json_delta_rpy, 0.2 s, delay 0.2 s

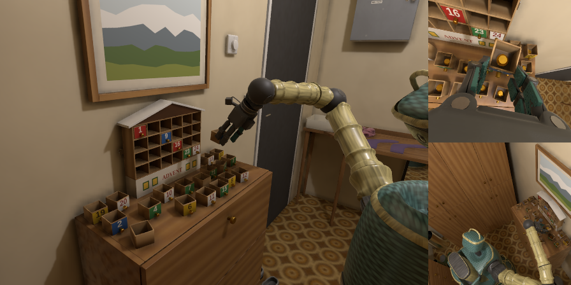R 624 -275 180, 54 -25 -81, -42 -91 0, 49. Camera 368 634 468, 30 -90 -32, -94 -33 3

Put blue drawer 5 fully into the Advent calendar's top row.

{"arm": {"position": {"x": 24.5, "y": 17.7, "z": 19.1}, "rotation": {"roll": -0.4, "pitch": -1.6, "yaw": 0.4}, "grip": 0.33}}
